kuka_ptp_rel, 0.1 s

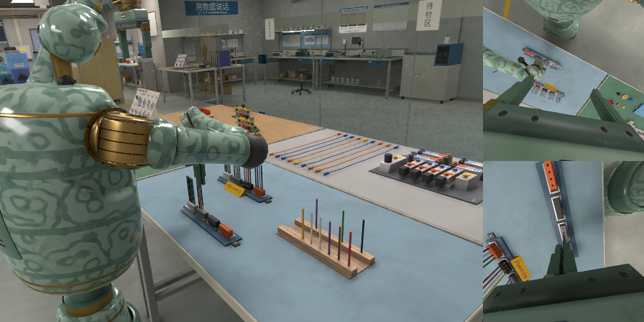R joints 79 18 -80 103 -148 121 145, 420 -28 952, 1 0 -100, -97 23 -1, 4. L joints 152 25 -93 89 -93 141 -162, 333 104 1369, 0 0 -100, 0 100 0, 110. Torso joints 340. Base. Camera -286 -863 1405, 70 63 -34, 66 -75 -6

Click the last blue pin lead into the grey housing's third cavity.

R: PTP_REL {A1 -0.25, A2 -0.10, A3 -0.12, A4 -0.28, A5 -0.15, A6 -0.28, A7 -0.01}
R: GRIP(0.0)
